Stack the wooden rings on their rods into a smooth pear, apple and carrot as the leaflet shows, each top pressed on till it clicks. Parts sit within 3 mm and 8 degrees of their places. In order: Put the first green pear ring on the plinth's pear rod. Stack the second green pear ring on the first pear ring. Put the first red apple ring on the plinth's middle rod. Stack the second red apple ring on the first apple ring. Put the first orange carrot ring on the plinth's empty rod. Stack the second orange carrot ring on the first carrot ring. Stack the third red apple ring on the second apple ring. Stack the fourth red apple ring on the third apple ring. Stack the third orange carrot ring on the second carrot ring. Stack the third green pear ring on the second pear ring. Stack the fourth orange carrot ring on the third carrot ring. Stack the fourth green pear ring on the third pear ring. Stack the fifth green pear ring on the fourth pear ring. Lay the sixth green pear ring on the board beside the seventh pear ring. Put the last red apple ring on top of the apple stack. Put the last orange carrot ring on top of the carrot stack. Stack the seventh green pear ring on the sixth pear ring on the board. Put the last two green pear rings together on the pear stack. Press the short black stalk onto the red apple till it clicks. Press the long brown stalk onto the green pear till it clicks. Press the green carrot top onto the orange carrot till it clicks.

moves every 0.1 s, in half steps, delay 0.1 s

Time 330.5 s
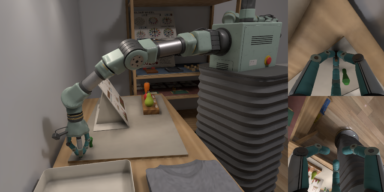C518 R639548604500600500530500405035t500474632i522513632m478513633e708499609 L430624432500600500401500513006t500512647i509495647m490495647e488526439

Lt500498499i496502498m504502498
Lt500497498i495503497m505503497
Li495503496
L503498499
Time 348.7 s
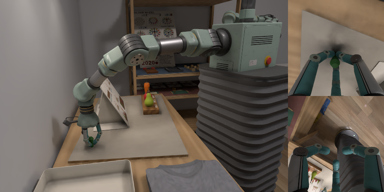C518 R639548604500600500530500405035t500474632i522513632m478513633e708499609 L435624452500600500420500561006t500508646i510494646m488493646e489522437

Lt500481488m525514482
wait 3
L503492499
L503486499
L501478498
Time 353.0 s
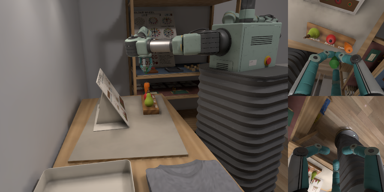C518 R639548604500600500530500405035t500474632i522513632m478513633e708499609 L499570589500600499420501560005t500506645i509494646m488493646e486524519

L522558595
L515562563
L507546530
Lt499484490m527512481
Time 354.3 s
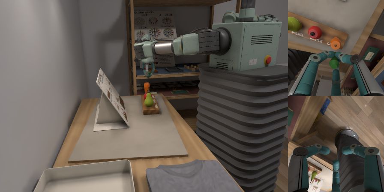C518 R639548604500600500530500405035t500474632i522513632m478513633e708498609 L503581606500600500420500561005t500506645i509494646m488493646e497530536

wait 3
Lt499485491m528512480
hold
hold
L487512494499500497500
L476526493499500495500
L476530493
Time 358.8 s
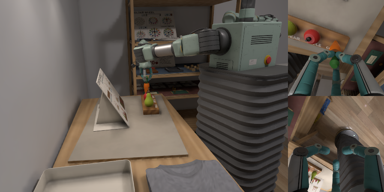C518 R639548604500600500530500405035t500474632i522513632m478513633e708498609 L499590605503600500420502561007t500508646i511494646m487493646e497535534

Lt500503499i503498499m497498499
Lt500516500i511493500m490493500
Lt500516501i512493501m489493501
L500498496t500513501i509495501m493495501
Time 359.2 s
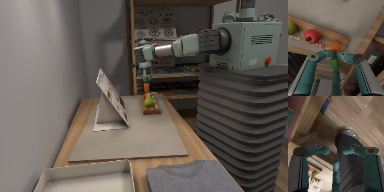C518 R639548604500600500530500405035t500474632i522513632m478513633e708498609 L499590605503600500420502561017t500513646i515492646m483491646e497535535

Lm498499501
Lt500502500m501500500
hold
hold
L505494496501500503500
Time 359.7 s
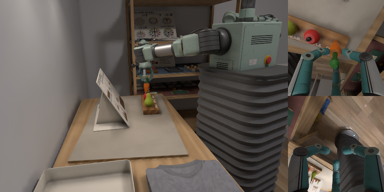C518 R639548604500600500530500405035t500474632i522513632m478513633e708498609 L499590605503600500420502561038t500527646i523487647m476486647e497535535

L508488495501500505500
L509478494
L509466494
L506442494
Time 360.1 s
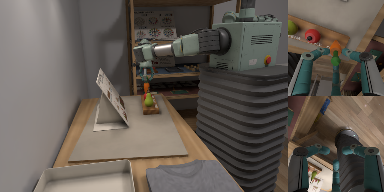C518 R639548604500600500530500405035t500474632i522513632m478513633e708498609 L500588605500600500420500561038t500527646i523487647m477486647e497534534

L503418495t500505500i504498500m496498500
L507402488t500510500i508495500m492495500
L516398474
L528410454
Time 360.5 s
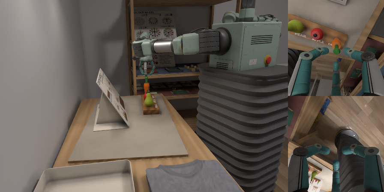C518 R639548604500600500530500405035t500474632i522513632m478513633e708498609 L501575604500600500420500561049t500533646i528484647m472484647e495527534

L536426433e475474464
L545448418m499500500e469490451
L549464411500500500500e468490448
L546480416e472490453
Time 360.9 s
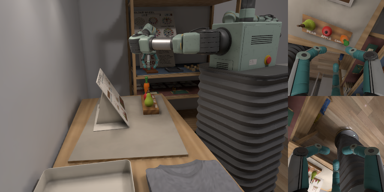C518 R639548604500600500530500405035t500474632i522513632m478513633e708498609 L507564594500600501420499561057t500537646i531482647m469482647e491521528

L538488430
L525494455
hold
hold
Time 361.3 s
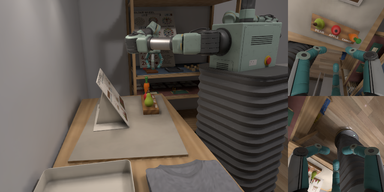C518 R639548604500600500531500405035t500474632i522513632m478513633e708499609 L513562583499600501420499561057t500537646i531482647m469482647e487520520

hold
hold
hold
hold
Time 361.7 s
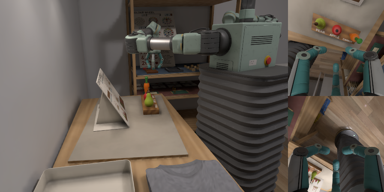C518 R639548604500600500531500405035t500474632i522513632m478513633e708499609 L513562583500600500420500561057t500537646i531482647m469482647e487520520

hold
hold
hold
hold
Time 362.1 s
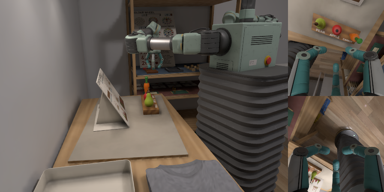C518 R639548604500600500531500405035t500474632i522513632m478513633e708499609 L513562583500600500420500561057t500537646i531482647m469482647e487520520

hold
hold
hold
hold
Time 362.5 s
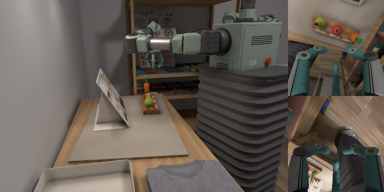C518 R639548604500600500531500405035t500474632i522513632m478513633e708499609 L513562583500600500420500561057t500537646i531482647m469482647e487520520

done
